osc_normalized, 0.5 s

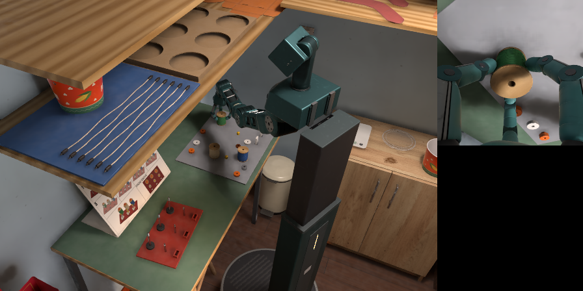R 660 -222 937, 0 0 -100, -82 58 0, 47, tips 0 -30 152, 28 16 152, -28 16 152. Base. Camera -610 916 2223, 56 -50 -66, -66 -75 1

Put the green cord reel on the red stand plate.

[-0.127, 0.492, 0.167, 0.000, -0.006, 0.099, 0.56, 0.000, 0.000, 0.000, 0.000, 0.000, 0.000, 0.000, 0.000, 0.000, 0.000, 0.000, 0.000]
